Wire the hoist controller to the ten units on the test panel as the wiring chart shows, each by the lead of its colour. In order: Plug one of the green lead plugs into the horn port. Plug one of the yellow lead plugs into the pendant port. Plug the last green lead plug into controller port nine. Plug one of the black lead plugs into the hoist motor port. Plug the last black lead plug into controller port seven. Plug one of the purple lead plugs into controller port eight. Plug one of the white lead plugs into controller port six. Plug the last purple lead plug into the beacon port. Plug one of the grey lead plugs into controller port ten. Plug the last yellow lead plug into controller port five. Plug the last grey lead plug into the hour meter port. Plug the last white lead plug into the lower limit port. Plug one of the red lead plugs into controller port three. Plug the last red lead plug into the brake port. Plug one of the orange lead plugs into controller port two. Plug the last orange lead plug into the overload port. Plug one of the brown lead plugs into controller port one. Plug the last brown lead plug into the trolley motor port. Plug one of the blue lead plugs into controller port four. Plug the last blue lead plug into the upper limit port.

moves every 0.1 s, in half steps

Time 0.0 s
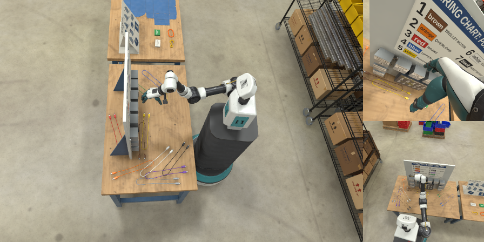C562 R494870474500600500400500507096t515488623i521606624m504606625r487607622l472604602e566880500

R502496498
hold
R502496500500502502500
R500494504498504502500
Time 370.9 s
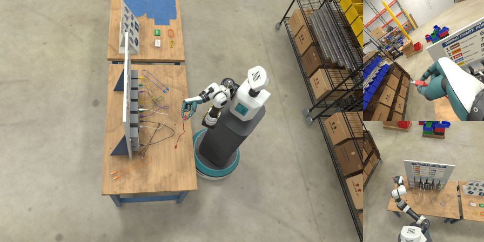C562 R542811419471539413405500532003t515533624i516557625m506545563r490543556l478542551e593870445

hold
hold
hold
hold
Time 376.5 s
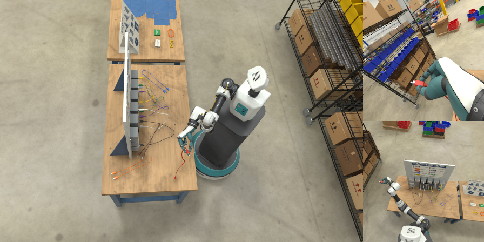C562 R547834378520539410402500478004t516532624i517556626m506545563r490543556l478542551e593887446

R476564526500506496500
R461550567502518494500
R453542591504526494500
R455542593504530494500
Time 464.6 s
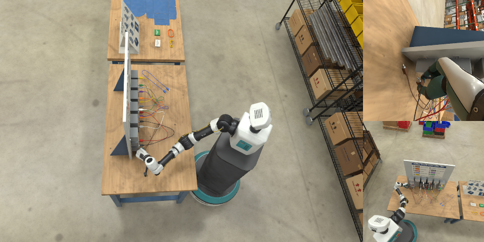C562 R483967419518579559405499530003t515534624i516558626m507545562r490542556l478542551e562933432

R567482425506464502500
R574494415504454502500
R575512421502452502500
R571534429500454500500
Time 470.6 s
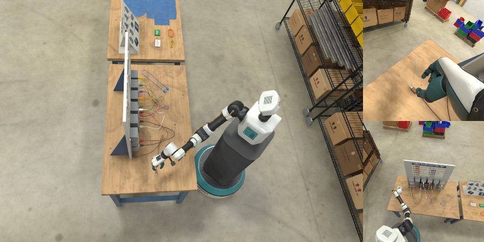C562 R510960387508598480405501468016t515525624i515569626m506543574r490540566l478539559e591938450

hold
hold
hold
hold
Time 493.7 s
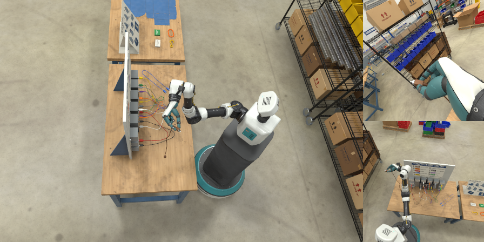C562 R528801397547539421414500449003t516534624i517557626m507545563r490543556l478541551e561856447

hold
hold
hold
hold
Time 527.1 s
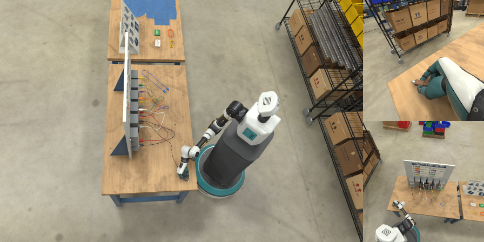C562 R567988378544572446423500437003t515533624i516558625m507544572r490541564l479539558e623955475

Ri502486495m500500497r500500497l501501497
Rt501513496i501488496m500500497
Rt501508498i500492498m500500497r500500497l500500498
Rt501507498i501493498m500500497l500500498
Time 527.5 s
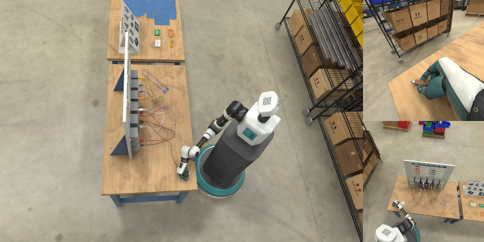C562 R567988378544572446423500437003t515534624i516559626m507544568r490541560l479540554e623955475

Rm500500497r500501498l500501498
hold
hold
hold
R502470499
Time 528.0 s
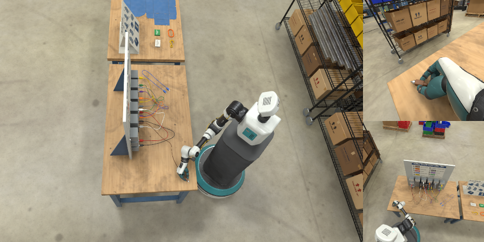C562 R567988378544572446423500437003t515533624i516559626m507544565r490541558l479541552e623955475

R498440501500502500500
R483420507502508501500
R466414514506516500500
R454410519506526500500t502508498r500501499
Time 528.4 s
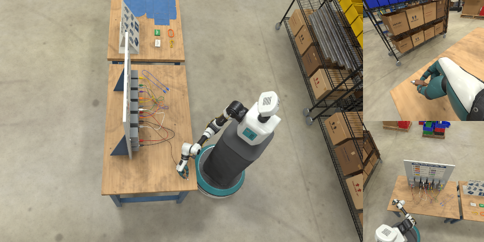C562 R564976379541572445420500440003t515533624i516559626m507544565r490541558l479541552e620955476

R444408524507534502500t502509498i502491497m500501499
R442410529507540504500t502511497i502489496m500501498r499501498l500501499
R439412534508544506500t502513497i502488496
R440420538508548506500t502514495i502487495
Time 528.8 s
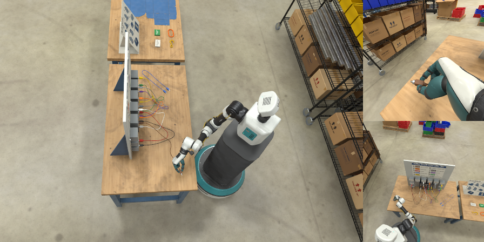C562 R551958385525576440407501462004t515533624i516558626m507545564r490542557l479541552e614953476

R441430542508550506500t502515495i502486495
R442440546506552507500m500500499
R447448546505552505500r500501499
R449456548505552505500
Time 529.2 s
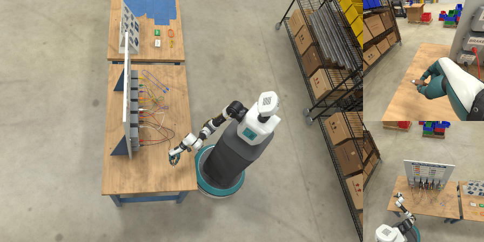C562 R536943395497579439400498502003t516534624i516559626m507545563r490543556l478542551e610952471

R450462550506552507500
R454466551506552507500
R456468550506552507500
R458470549506554507500
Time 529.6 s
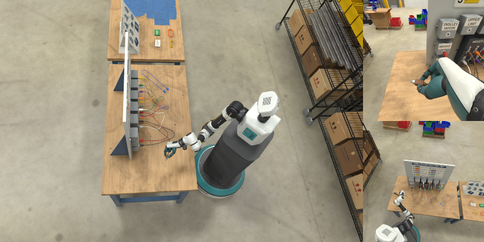C562 R525936407472580447408494539003t516534624i516559626m507545563r490543556l478542551e606950465

R462472550506554507500
R464474550507552509500
R466474549507552509500
R468474549505552511500
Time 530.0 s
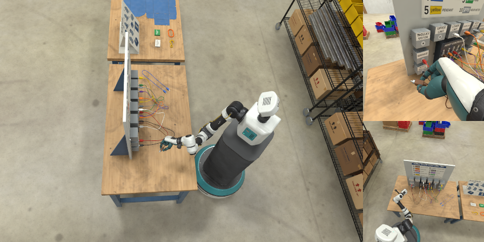C562 R516930418451580465430487570003t516534624i516559626m507545563r490543556l478542551e602947459

R470474548505550511500
R472474549507552510500
R474474549506552513500t501510497i501489496
R476474546506550513500t501509498i501491497
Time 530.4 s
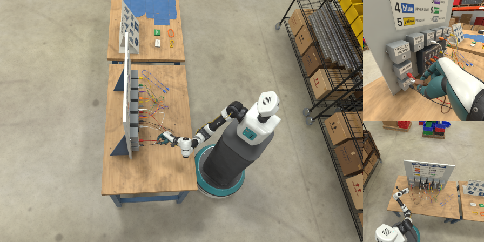C562 R509925429436576489461480590003t515534624i516559626m507545563r490543556l478542551e596943454

R473476545506548513500t501507498i501492498
R463482538505540511500t501507498i501493498m500500501r500500501
R449490527505530509500m500499502r500499501l500500501
R441500513502516506500r500499501
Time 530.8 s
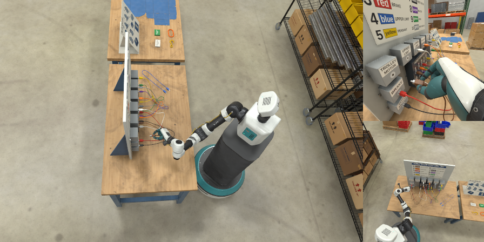C562 R500922438430570512491475596004t515533624i516559626m507545564r490543557l478542551e588937451

R438506503l500499501
R441506498t501509498i501491497
R448500498t501510497i502490496m500501499l501500500
R468498499t501512496i502489496r500501499l501501499
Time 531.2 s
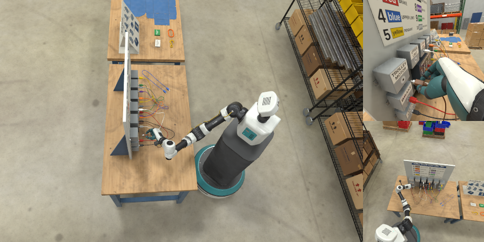C562 R488924438430570514494474596003t515533625i516559626m507544564r490542557l478541552e582931449

Rt501513496i502488496
Rt501511497i501489497l500500499
Rt501507498i501493498
hold
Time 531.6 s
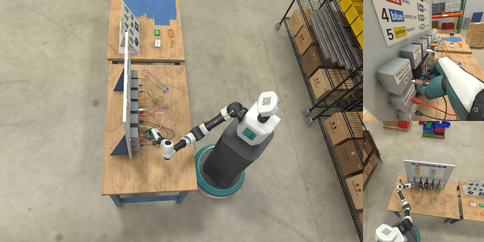C562 R486924438430570513493475596004t515534624i516559626m507545563r490543556l478542551e582930448

Rm500500501r500500501l500500501
Rr500499501
R500496500501502498500
R496496499501502496500
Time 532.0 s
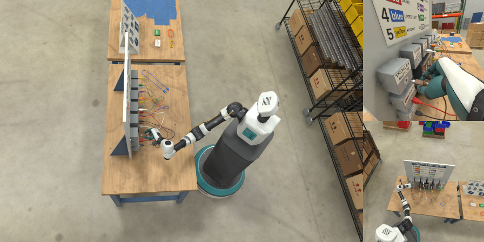C562 R485924438430570514493474596004t515533624i516559626m507545564r490542557l478542552e581929448

R491496498500504494500
R489496499502504493500
R491496498503504495500
R496496499
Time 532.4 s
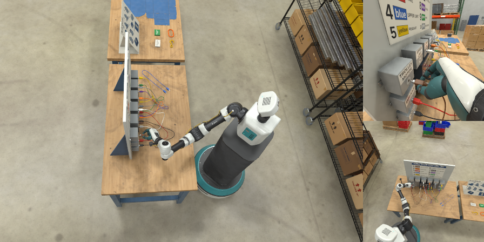C562 R483924438434573517495473596004t515533624i516559626m507545564r490542558l478542552e579926445

R496496499
R496496501
R494494500
R494496500
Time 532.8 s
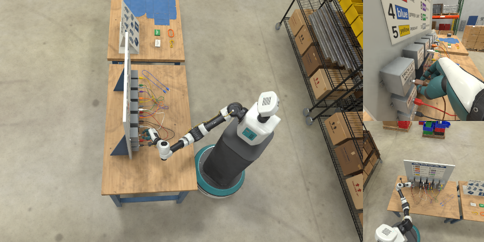C562 R482924438434573517495473596004t515533624i516559626m507545564r490542558l478542552e578924444

R496496499i501492497
Rt502509498i501490497
Rt503510497i502489496m500500499r500501499
Rt503512497i502488496l501500499
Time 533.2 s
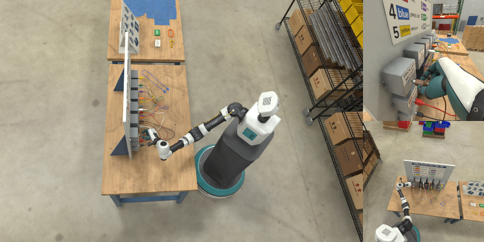C562 R481924438434573517495473596004t514534624i516559626m507545564r490542558l478542552e578924444

Rt503513496i502486495
R498496499t504523492i504478491l501500500
R493496496t506534484i507467483
R488498495t506535483i507466481
R486498494i507465481
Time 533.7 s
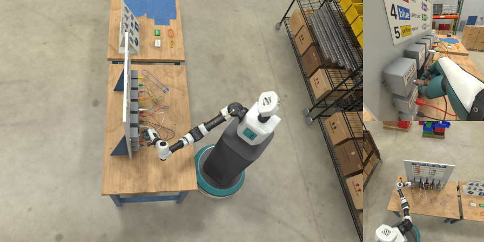C562 R480924438434573517496473596001t514536624i516559625m507545563r490543557l479542552e578923443

R485500492r500500499l500500499
R483500492
R481502491
R485502492
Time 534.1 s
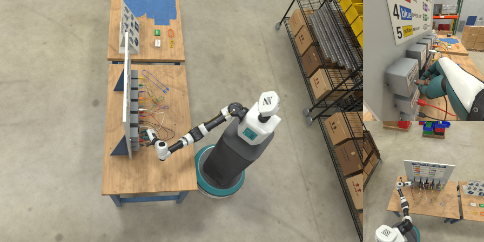C562 R479924437434573518496473596001t513536624i516559626m507545563r490543556l478542551e577921442

R485502492
R485502492
R490502493
R497500497
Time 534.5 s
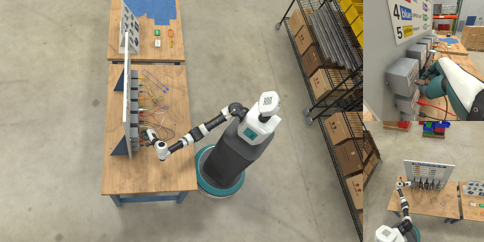C562 R479924437434573518496473596001t513537623i516560626m507545563r490543556l478542551e576920442

R502500499
R509498502t506533483m500500499
R511498501
hold
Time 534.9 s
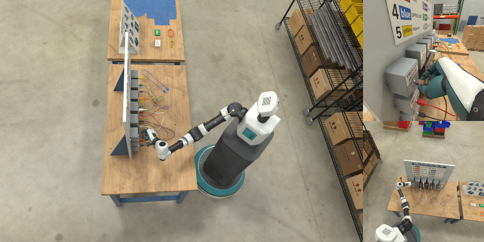C562 R479924437434573517495473596001t514536624i516559626m507545563r490543556l478542551e577923443

hold
hold
R506496500t501518493i503481492
Rt499500500i499500500
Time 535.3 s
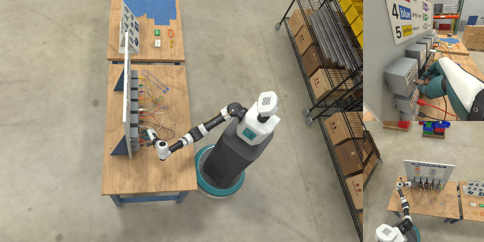C562 R479924438434573517495473596002t515536624i516560626m507545563r490543556l478542551e578923443

Rt500498500i500502500
Rt500497500i500504500
Rt500491499i500509499m500500502r500499502l500499501
Rt500491500m500497504r500497503l500498505
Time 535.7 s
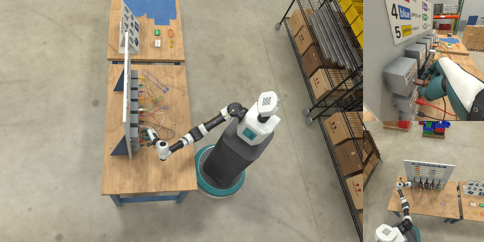C562 R480924437434573517495473596012t515529624i515567625m507545564r490542557l478541551e578923444

Rt500494501i499504500m499499506r500498506l500499504
Rm499500506r500499504l500499503
Ri500499500m500500506r500500503l501499504
Rm500500505r500500502l501499504
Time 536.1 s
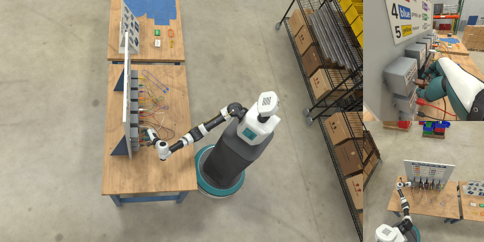C562 R480924438434573517495473596016t514525625i515569625m506543571r490540562l479539557e578923444

Rm500500502r500500502
Rm500501502r500500502
Rr500500502l500500501
Rr500500502
hold
R504494501
hold
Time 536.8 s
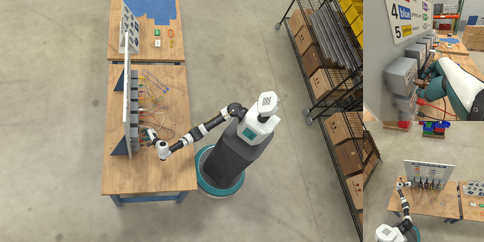C562 R480924438434573517495473596017t514525625i515569625m507544574r490540566l479539560e578923444

hold
hold
R525484499
R545472498
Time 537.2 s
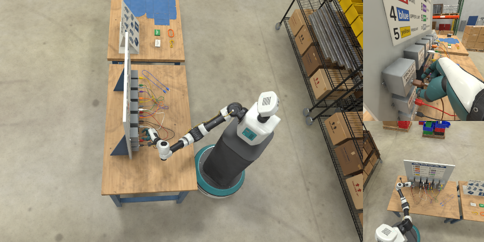C562 R483922437434573517495473596017t514525625i515569625m507544574r490540566l479539560e578924444

R557470496
R560474498
R562476499
R561478503502500499500
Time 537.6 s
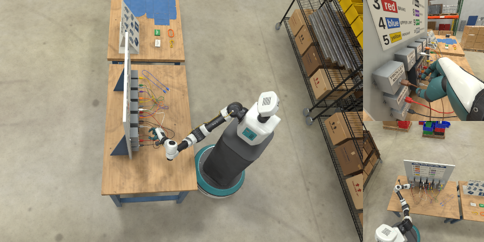C562 R495917437434573517495473596017t514525625i515569625m507544574r490540566l479539560e583929445

R566480519509498504500
R569480537517494508500
R570484555524490510500
R568484564528488511500
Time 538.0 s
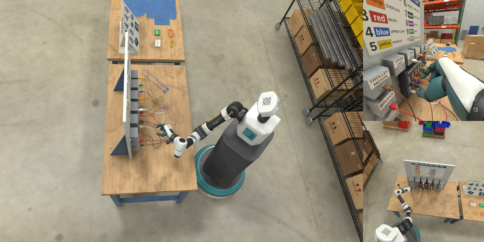C562 R507914444430568521492463593017t514525625i515569625m507544574r490540566l479539560e589939454

R561484562528488511500
R555484555526490511500
R547486543524492510500
R540490532519494507500
